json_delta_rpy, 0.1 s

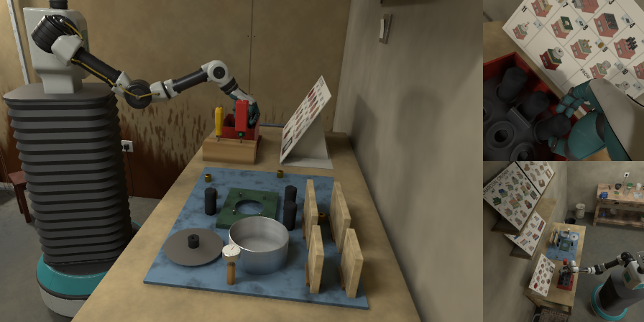R 685 -227 116, 2 1 -100, 100 -6 2, 35, tips 15 20 124, 24 70 126, 6 70 125, -10 43 57, -22 41 52. Base. Camera 431 -1493 505, 17 90 -40, 98 -18 3

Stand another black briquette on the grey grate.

{"arm": {"grip": 0.43, "thumb": {"thumb_x": -0.3, "thumb_y": 2.4, "thumb_z": -0.1}, "index": {"index_x": 0.0, "index_y": -1.7, "index_z": -1.1}}}
